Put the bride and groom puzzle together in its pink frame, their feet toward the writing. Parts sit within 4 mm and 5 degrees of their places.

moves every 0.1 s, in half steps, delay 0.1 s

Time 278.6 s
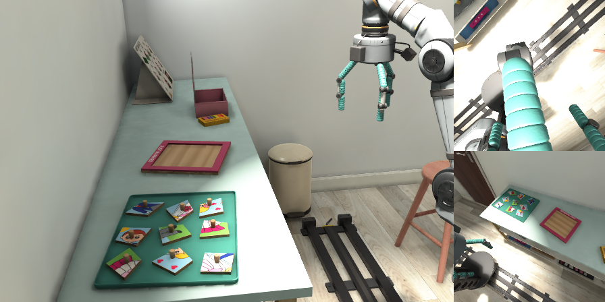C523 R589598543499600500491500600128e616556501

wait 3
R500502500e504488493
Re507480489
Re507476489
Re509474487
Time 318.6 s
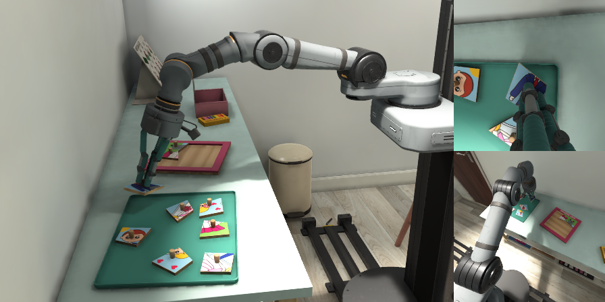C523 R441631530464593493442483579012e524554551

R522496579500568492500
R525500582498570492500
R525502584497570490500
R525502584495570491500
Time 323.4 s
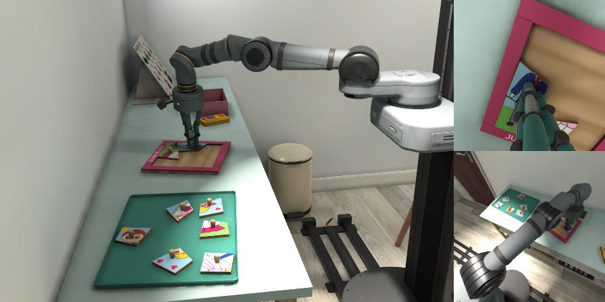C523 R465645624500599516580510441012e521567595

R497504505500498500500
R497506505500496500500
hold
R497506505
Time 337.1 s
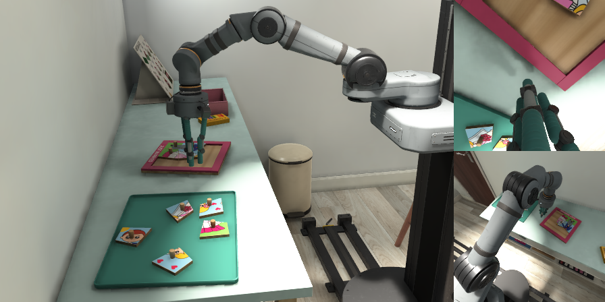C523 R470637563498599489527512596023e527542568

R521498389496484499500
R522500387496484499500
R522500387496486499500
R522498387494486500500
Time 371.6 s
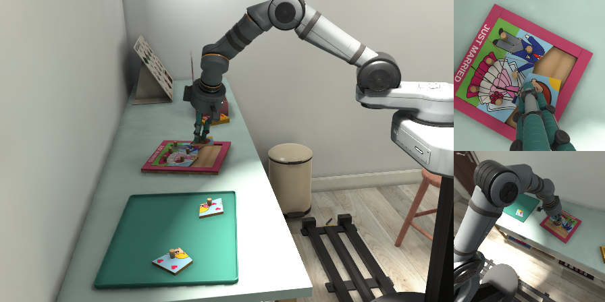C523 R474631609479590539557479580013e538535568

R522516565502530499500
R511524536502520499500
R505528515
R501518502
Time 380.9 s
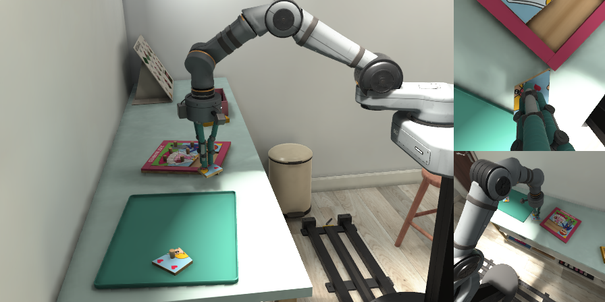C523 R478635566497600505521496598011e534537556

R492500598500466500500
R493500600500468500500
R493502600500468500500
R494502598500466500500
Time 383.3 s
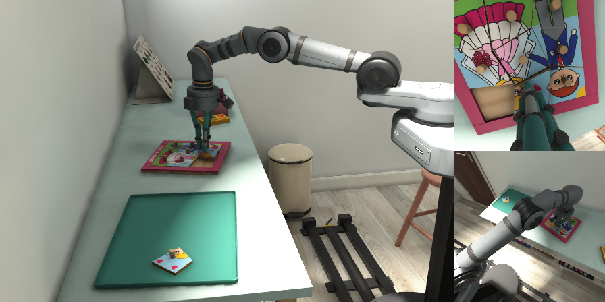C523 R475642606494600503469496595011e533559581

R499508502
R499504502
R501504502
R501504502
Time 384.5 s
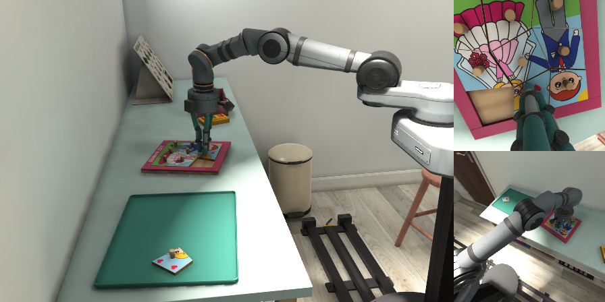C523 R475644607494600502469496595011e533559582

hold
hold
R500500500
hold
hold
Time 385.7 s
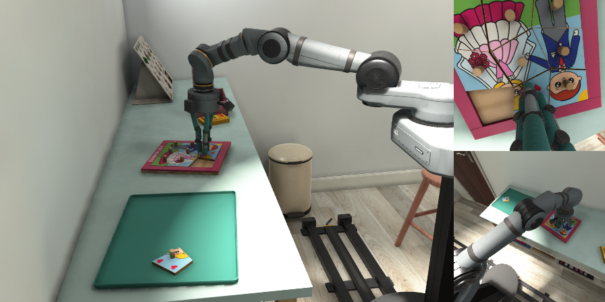C523 R475644607494600502469496595018e533559582

R500498500500500500505
R499486502
R499472498502502499500
R499468482500510500500
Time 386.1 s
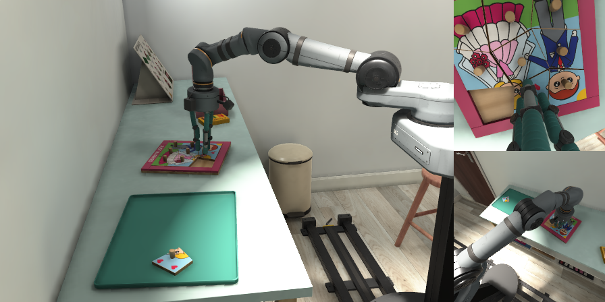C523 R475641607494600503469495595023e533558582

R496474459498516501500
R492486433497522503500
R492496411497528503500
R492500398497528503500
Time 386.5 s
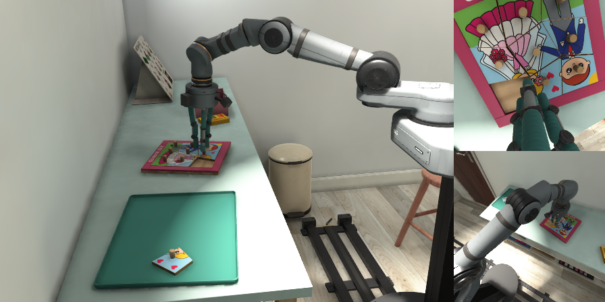C523 R474637593492600502485497599023e533548574

R492500396494528502500
R490500397494528502500
R489500395495528504500
R491498394495528504500
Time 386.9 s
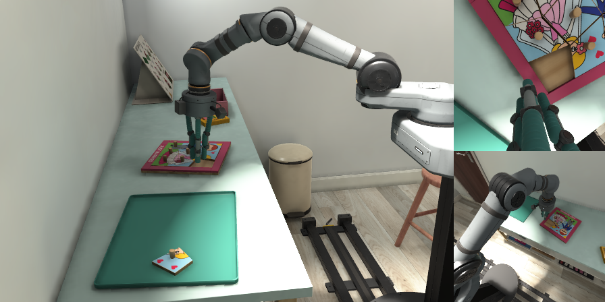C523 R472638574491600500503500600023e532543564

R491498394494528502500
R489500395494528502500
R489500395494528502500
R491500394494528502500
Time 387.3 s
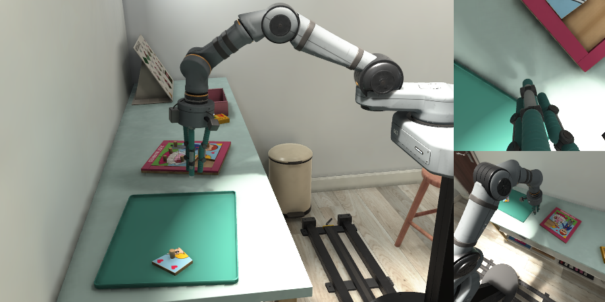C523 R470637548489599498527505596023e531539547

R491500394495528504500
R490500397495528504500
R490500397492528502500
R489500395492528502500
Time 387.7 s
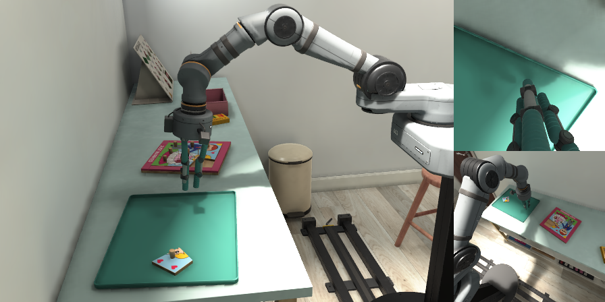C523 R468637525486599497546509588023e531539533

R489500395492528502500
R491500394494528502500
R489500395494528502500
R490500397492528502500
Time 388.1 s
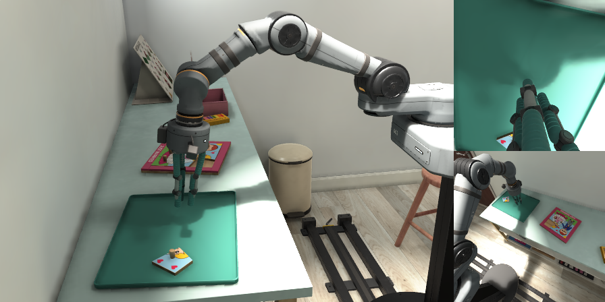C523 R466637502485599495564513576023e530543518

R490500397492528502500
R489500395492526502500
R489500395492526502500
R490502405492528502500
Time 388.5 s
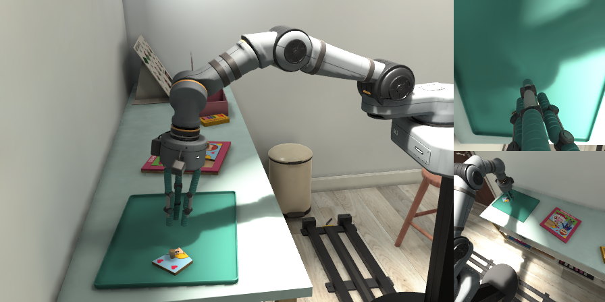C523 R464637482483598493576517562023e530548507

R492504417492526502500
R492506440494520502500
R495510464496514499500
R497508484498508501500
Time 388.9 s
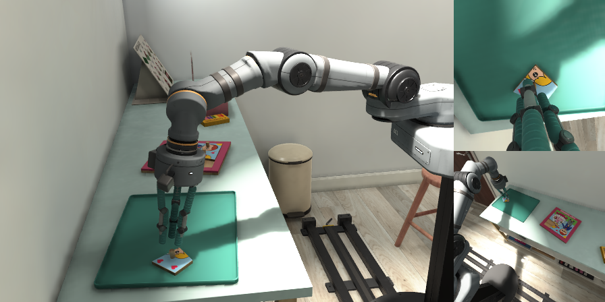C523 R463639466481598492586520546023e530560495

hold
hold
hold
R500506500
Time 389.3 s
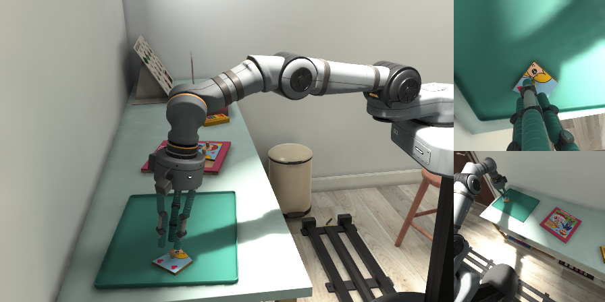C523 R462639465481598492587521545023e530560494

R501512502
R501522502
R501528502
R500526500
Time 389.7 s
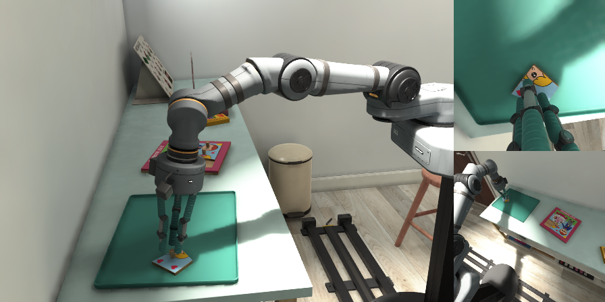C523 R462643465481598492587521545023e530561494

R502518499498500499500
hold
R500502500
hold
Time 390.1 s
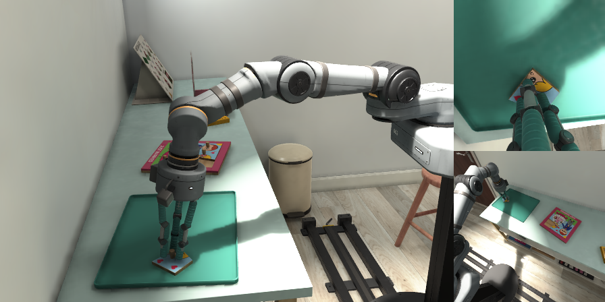C523 R463646465481598491587521545023e530562495

R500500500500500500477
hold
hold
hold
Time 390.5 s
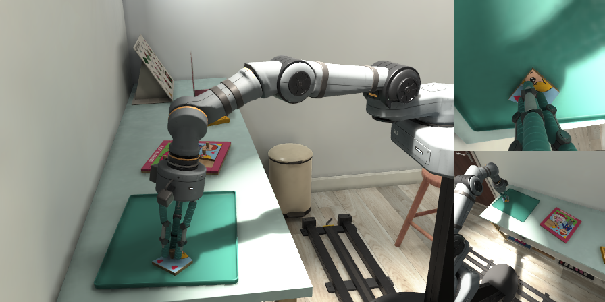C523 R463646465481598491587521545013e530562495

hold
hold
hold
hold
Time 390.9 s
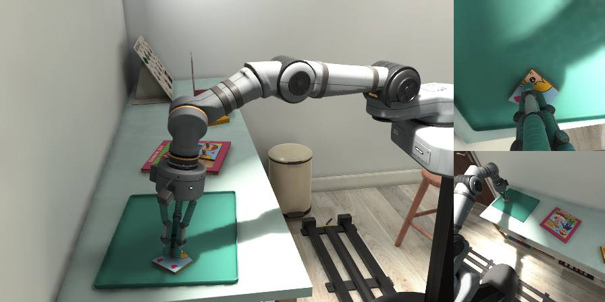C523 R463646465481598491587521545012e529562495

R500486500
R501468502
R502452512502496499500
R500446529502494499500
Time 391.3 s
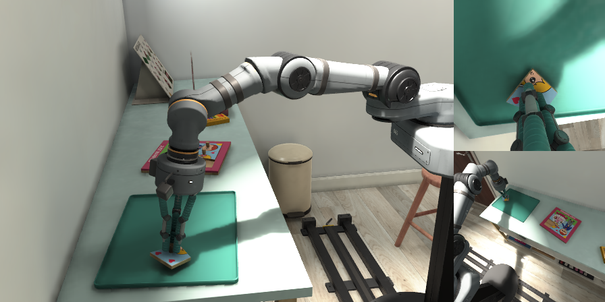C523 R463640466481598492586521546011e530558496

R503460558501492498500
R508484581501490496500
R509498600501488496500
R511500605501488496500
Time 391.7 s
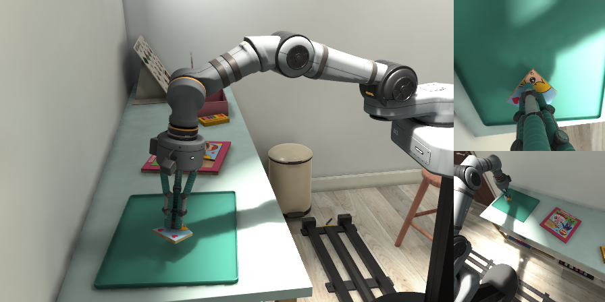C523 R464634479483598491584519551011e530550503

R512500607501490496500
R510500608501490498500
R508500610503488497500e500482577
R510500610503488497500
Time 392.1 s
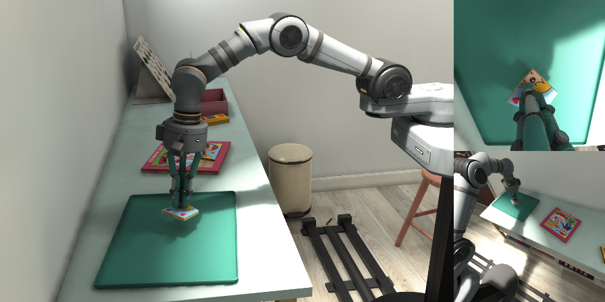C523 R466634506486599491579517560011e530541523

R510500610501488496500
R510500608501490496500
R510500608503490495500
R508502608503488497500
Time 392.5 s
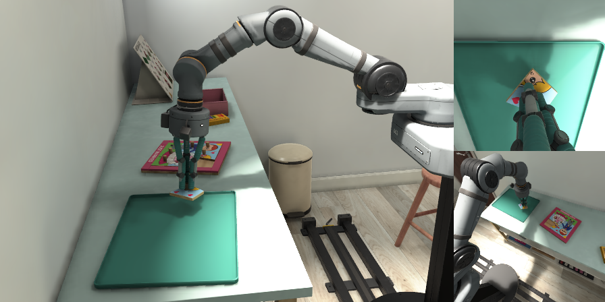C523 R468634529489599491574514566011e530540538

R508502610501488498500
R510500608501490498500
R510500608503490497500
R508500608503488497500
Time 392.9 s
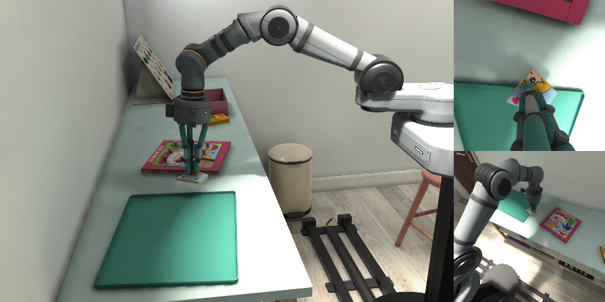C523 R470634553492599492568512573011e531542552

R508502610501488498500
R508500610502490499500
R510500608504490499500
R508502602504488499500
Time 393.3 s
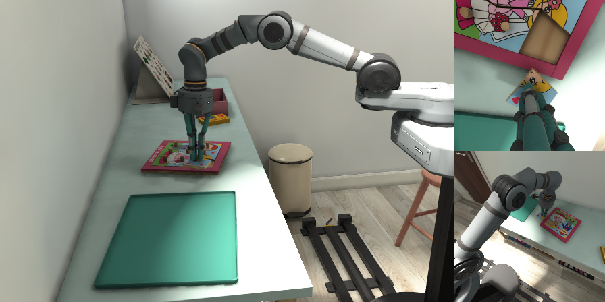C523 R471635577494600493561510578011e531547567

R505512586503488497500
R505522565501490498500
R502530535502494499500
R500532515
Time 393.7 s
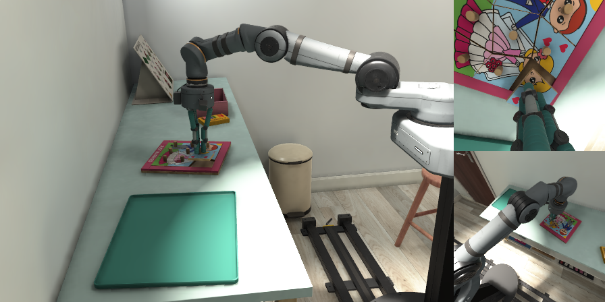C523 R473638591496600493556508582011e530556574

R499520502
hold
hold
R500500500
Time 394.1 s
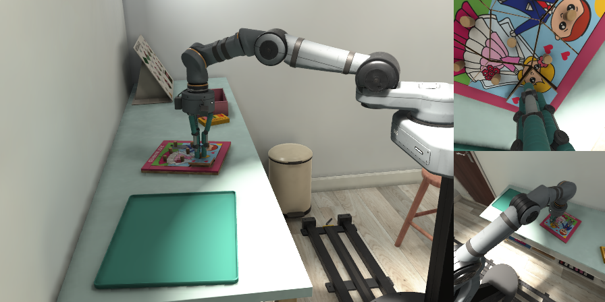C523 R473641592496600494556507583011e530559575

hold
R500500500502496499500
R500500500504492501500
R499500498504490501500
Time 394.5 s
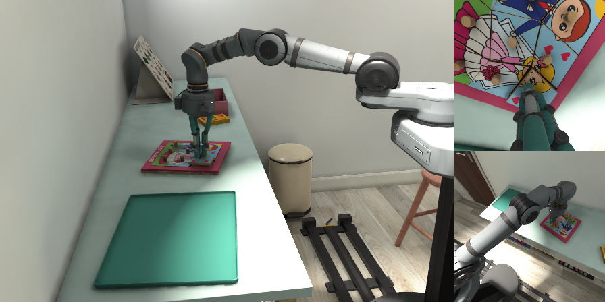C523 R473641592496600495553506584011e530558575

R499502498504492501500
R500506500
R500508500
R500510500
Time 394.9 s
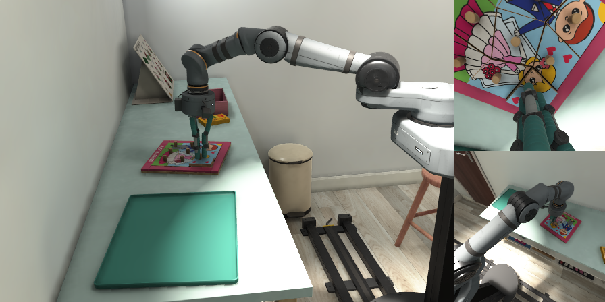C523 R473643592496600497550505586011e530557574

R500510500
R500508500500498500500
R502504499
R502504499
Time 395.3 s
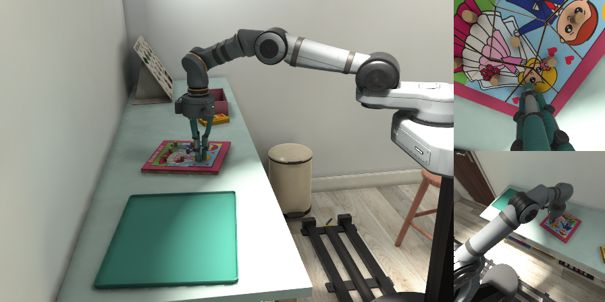C523 R473644592496600497550505587011e530558574

hold
hold
R500502500500500500510
R500502500500500500507
hold
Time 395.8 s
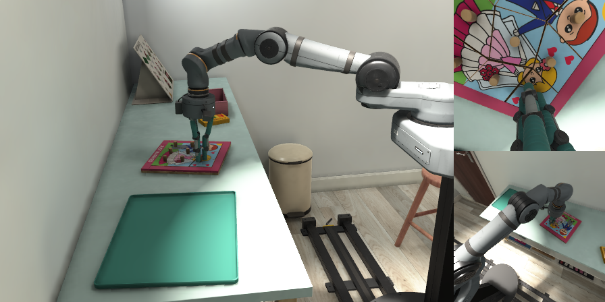C523 R473645592496600497549504587015e530558574

hold
R500496500500500500509
R500488500
R500474500500500500540
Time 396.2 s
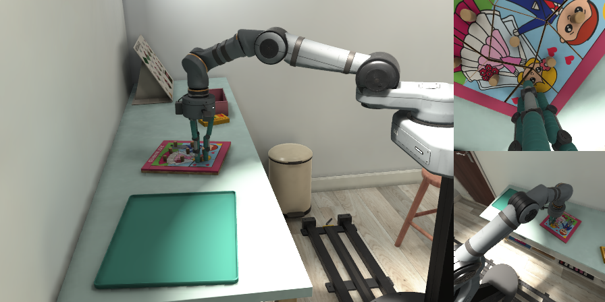C523 R473644592496600497550505587020e530557574

R504456501500500500540
R513444500500500500540
R526440503500500500540
R535440504500500500540
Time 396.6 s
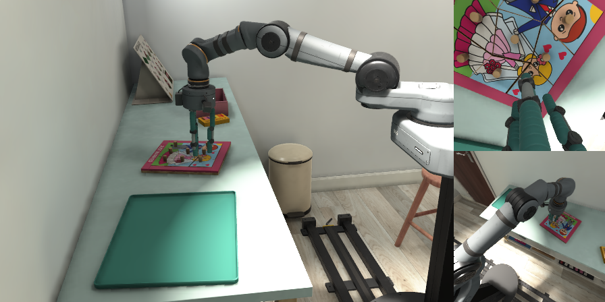C523 R475634592495600497549505587051e533548574

R540442502499500498540
R538450501499500498540
R530464501499500498540
R519480501499500498540
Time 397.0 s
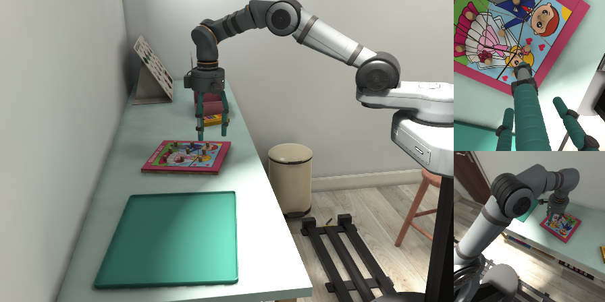C523 R482624592495600497549505587083e539538573

R508492500499502498536
hold
R500500500500500500500
hold
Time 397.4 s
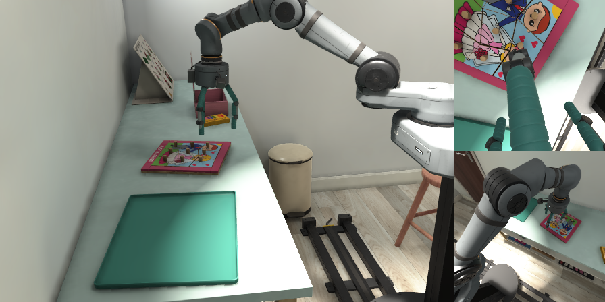C523 R484621592496600497550505586123e541535573

hold
hold
hold
hold
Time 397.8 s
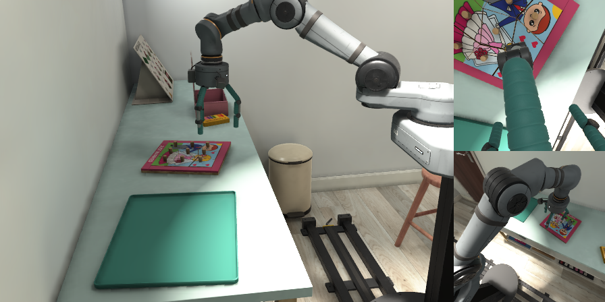C523 R484621592495600497550505587128e541535573

hold
hold
hold
hold
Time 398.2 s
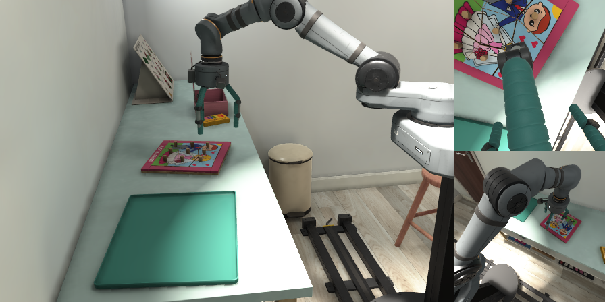C523 R484621592495600497550505587128e541535573

hold
hold
hold
hold
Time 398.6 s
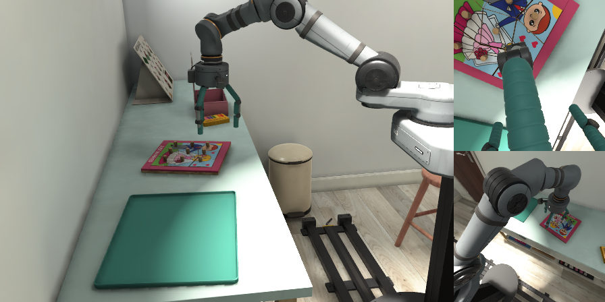C523 R484621592495600497550505587128e541535573

done
